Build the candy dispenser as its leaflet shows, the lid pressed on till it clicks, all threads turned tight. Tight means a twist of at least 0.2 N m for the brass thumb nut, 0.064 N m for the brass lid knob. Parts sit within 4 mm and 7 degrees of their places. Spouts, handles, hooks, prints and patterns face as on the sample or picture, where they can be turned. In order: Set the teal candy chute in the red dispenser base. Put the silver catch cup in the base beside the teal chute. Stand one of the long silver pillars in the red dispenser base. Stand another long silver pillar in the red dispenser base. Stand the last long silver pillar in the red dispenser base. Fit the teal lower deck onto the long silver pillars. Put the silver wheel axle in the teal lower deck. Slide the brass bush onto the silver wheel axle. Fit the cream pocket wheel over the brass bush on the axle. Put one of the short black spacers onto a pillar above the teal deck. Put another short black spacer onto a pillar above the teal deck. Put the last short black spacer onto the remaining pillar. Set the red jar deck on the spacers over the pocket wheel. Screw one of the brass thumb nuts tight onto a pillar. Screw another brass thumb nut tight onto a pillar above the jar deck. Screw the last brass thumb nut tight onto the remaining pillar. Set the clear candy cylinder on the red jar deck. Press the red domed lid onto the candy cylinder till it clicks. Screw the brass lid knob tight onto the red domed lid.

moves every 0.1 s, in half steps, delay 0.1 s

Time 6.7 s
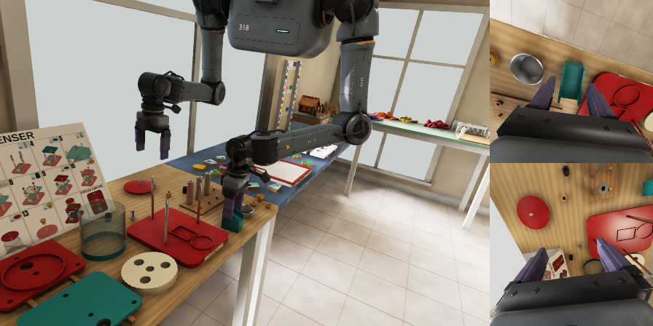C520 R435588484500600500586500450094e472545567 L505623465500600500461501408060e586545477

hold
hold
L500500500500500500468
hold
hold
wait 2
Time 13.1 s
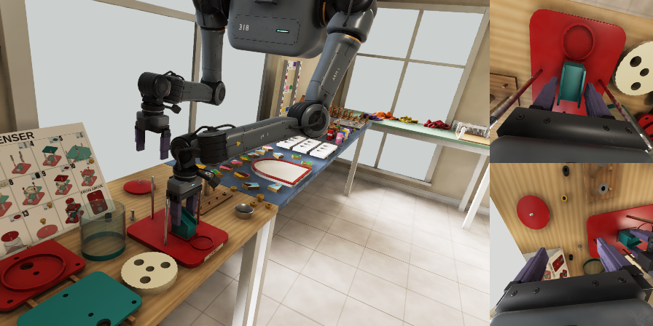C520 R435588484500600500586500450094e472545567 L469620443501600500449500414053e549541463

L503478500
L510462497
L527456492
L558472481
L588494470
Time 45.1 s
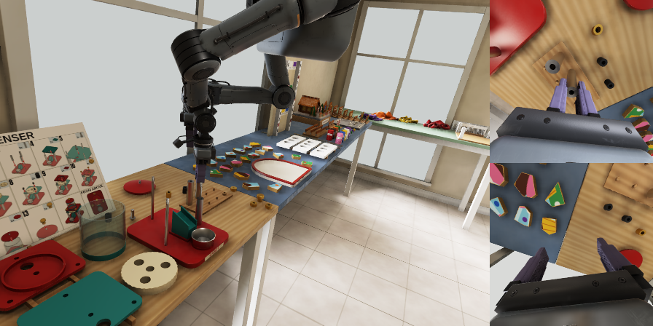C520 R456598558505600507500507400094e542540570 L473615504500600500475500597021e471507440

L500450500
L500430500
L500412497
L497402490e474446479
L495408466e470424467
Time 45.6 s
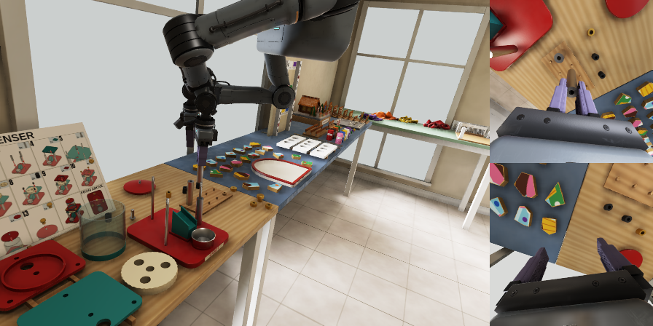C520 R456598558505600507500507400094e542540570 L473596503500600500475500597021e467500436

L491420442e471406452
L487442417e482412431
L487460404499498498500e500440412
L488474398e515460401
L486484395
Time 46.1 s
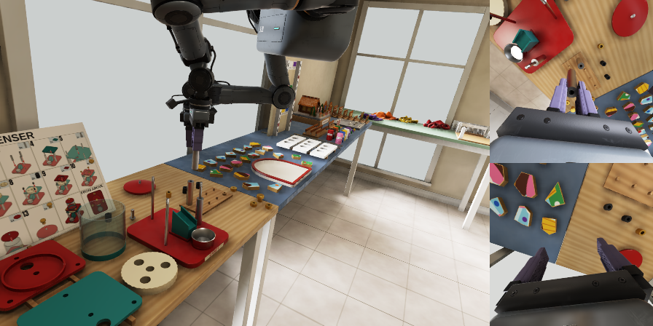C520 R456598558505600507500507400094e542540570 L470579483500600500475500597021e462479421

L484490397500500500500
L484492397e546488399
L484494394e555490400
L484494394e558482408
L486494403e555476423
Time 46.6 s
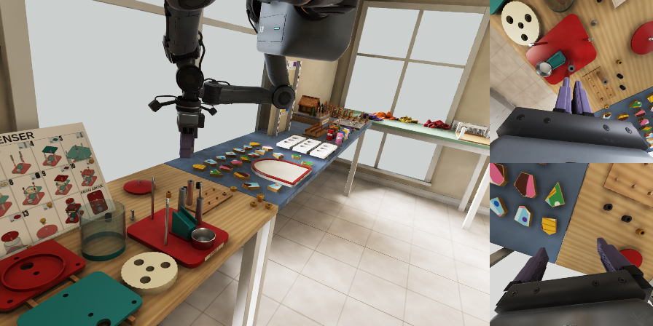C520 R456598558505600507500507400094e542540570 L465576454500600500474500597009e473473393

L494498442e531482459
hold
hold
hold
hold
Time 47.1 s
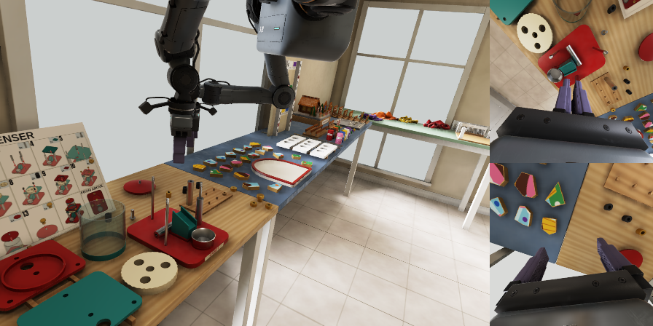C520 R456598558505600507500507400094e542540571 L464576444500600500475500597009e480470382

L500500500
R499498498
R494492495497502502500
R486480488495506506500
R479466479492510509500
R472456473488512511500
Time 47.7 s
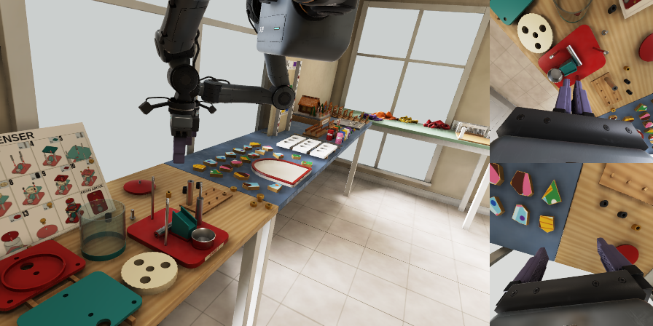C520 R454595557503600504496504400094e542540569 L464576444500600500474500597009e480470382

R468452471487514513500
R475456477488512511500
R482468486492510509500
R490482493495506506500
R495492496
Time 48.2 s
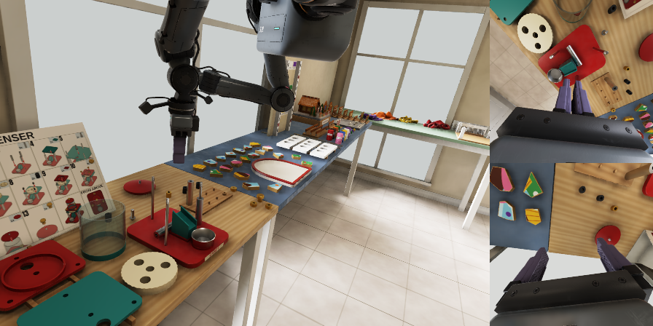C520 R448584551492600495486493401094e541542561 L464576444500600500474500597009e480470382

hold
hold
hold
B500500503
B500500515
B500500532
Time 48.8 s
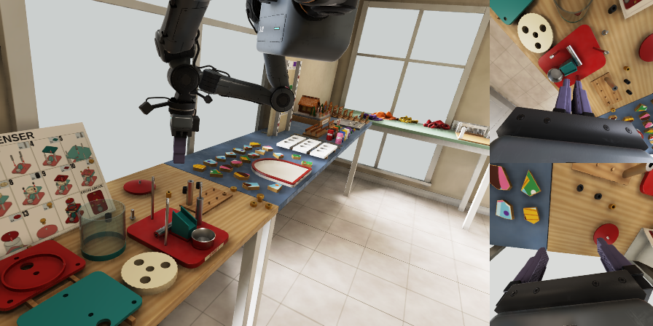C520 R447583550492599494486493401094e541542560 L464576444500600500474500596009e480470382

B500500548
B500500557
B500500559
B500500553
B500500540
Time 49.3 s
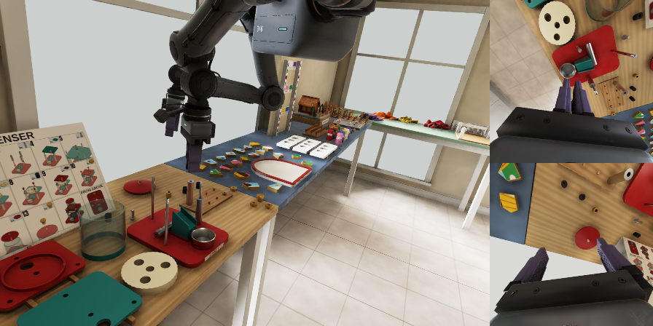C520 R439583532493599493505493400094e530542560 L477576430500600500456500590009e502470374

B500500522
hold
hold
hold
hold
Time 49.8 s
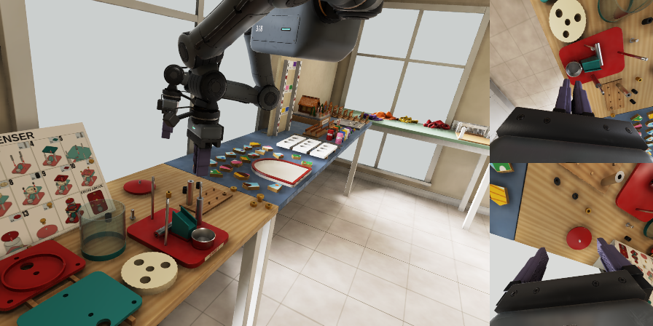C520 R437583526493599492511493401094e526542559 L481576427500600500451500587009e512470372

hold
R500504500 L500504500
R500512500e500512500 L500512500e500512500
R500524500e498528501 L500524500e500526500
R500536500e498540501 L500536500e500538500
R500546500e502542499 L500546500e500546500
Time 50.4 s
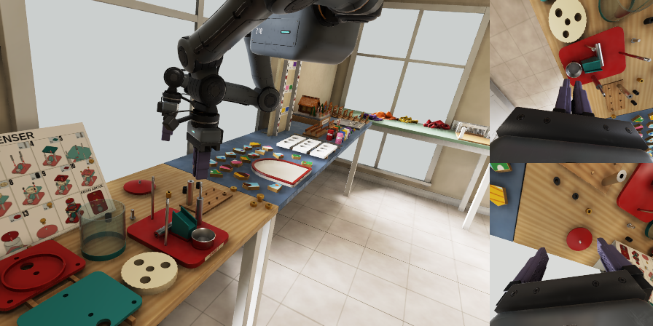C520 R438586526493599492511493401094e526545559 L481579427500600500451500587009e512473372

R500554500e503542498 L500554500e498550501
R500550500e503540498 L500550500e498546501
R500540500e500540500 L500540500e500540500
R500538500e498540501 L500536500e502538499
R500538500e500540500 L500538500e500540500
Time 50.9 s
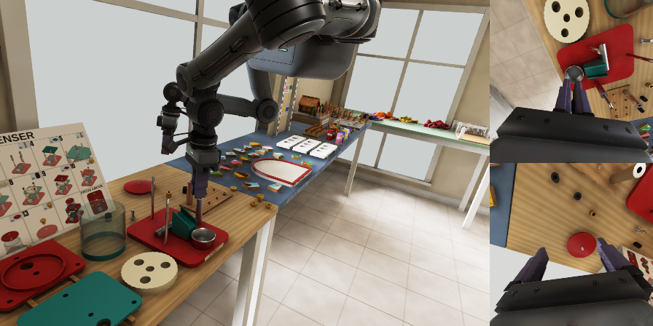C520 R438599526493599492511493401094e526556558 L481592427500600500451500587009e512485372

R500540500e500540500 L500540500e500540500
R500538500e500540500 L500540500e500540500
R500540500e500540500 L500540500e500540500
R500540500e500540500 L500540500e500540500
R500540500e498540501 L500538500e500538500
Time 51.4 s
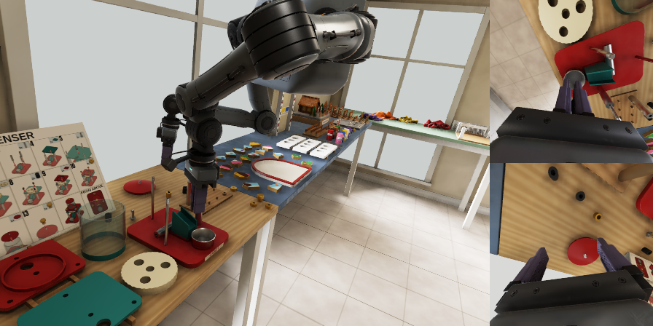C520 R438610526493599492511493401094e526567558 L481603427500600500451500587009e512496372

R500538500e498540501 L500538500e500538500
R500532500e498540501 L500534500e500536500
R500522500e497536502 L500522500e502528499
L500508500
hold
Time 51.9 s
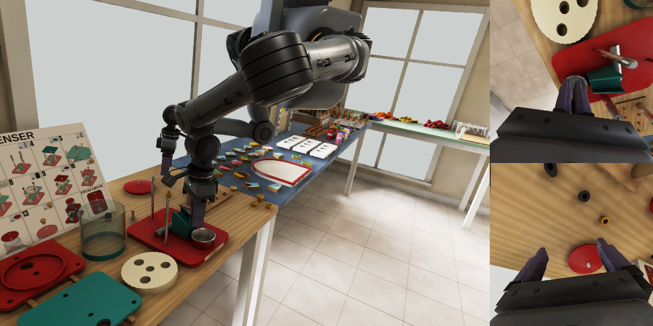C520 R438620526493599492511493401094e526578559 L481612427500600500451500587009e512506372

hold
hold
hold
L492494503500496500527
L485484507498490501500
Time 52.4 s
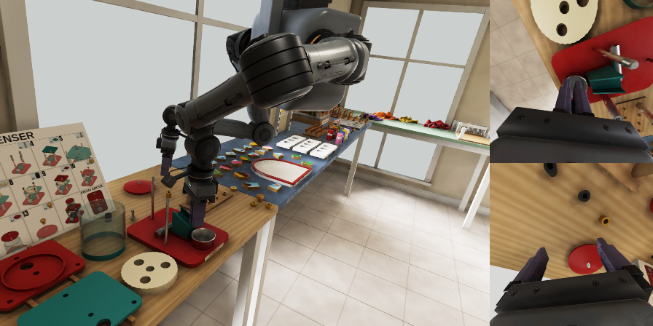C520 R438620526493599492511493401094e526578559 L481612427500600500451500587009e512506372

L470466513497484502500
L457450520497476502500
L443436524496468505500
Re500502500 L435430527496462505500e454446538
L432440529495460504500e445438550
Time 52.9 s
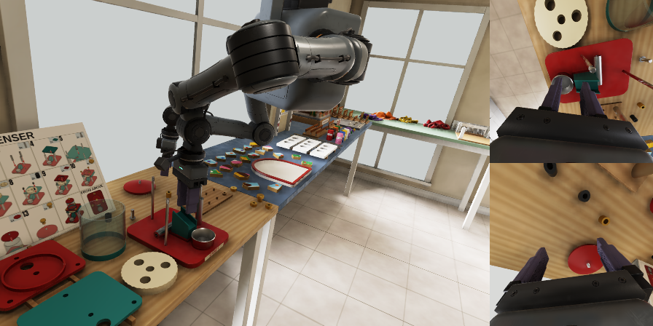C520 R438620526493599492511493401094e526578559 L471601432498600497435500576036e506501376

L433462531495460504500e447456553
L447518526496468505500e455500547
L464568515498478504500e465542539
Re498508501 L483584508498488501500e477554525
R500500500 L495574504
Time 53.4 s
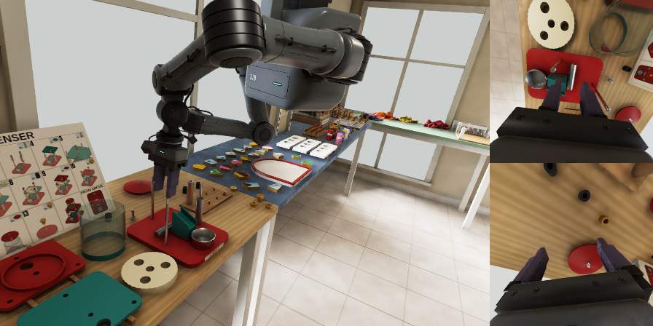C520 R438620526493599492511493401094e526579559 L456600439496600493414500552036e493496389

L500552500
L502534499
L499516498
hold
hold
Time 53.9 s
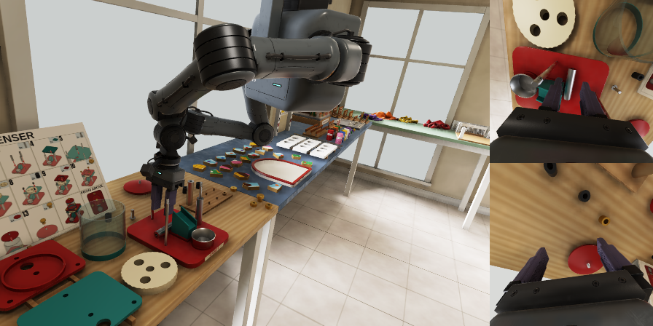C520 R438620526493599492511493401094e526579559 L455612439496600492413500550036e491505391

hold
hold
L501506502
L501516502
L501530504
L501540504
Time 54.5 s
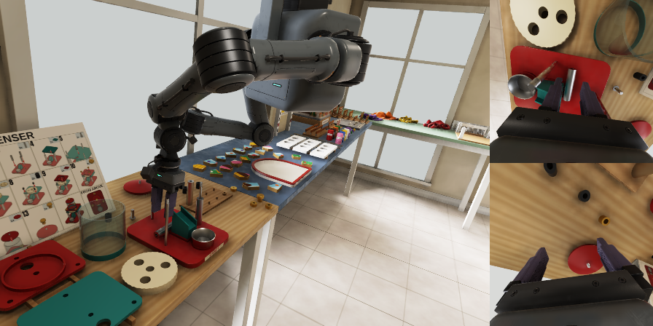C520 R438620526493599492511493401094e526579559 L455615439496600492414500550036e491506391

L502546503
L501546502
L498544501
L499540498
L500532500
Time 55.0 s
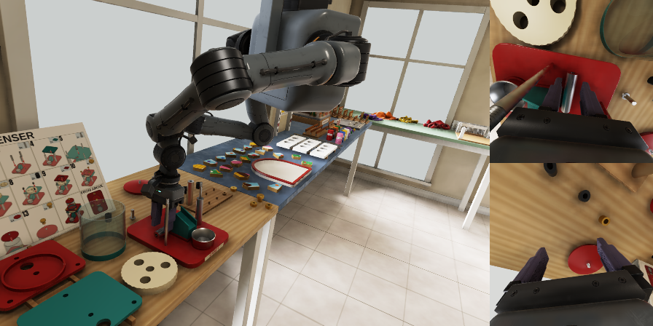C520 R437620526493599492511493401094e526579559 L455627440496600492413500550036e490514394

L501520502
L500510500
hold
hold
L500500500500500500474
hold
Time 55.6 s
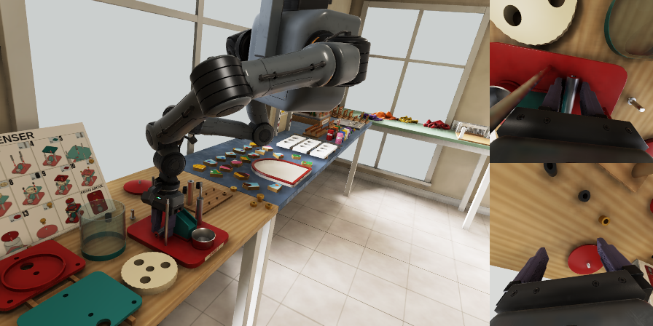C520 R438620526493599492511493401094e526579559 L455631440496600492414500550036e490517395

hold
hold
hold
hold
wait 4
L500490500
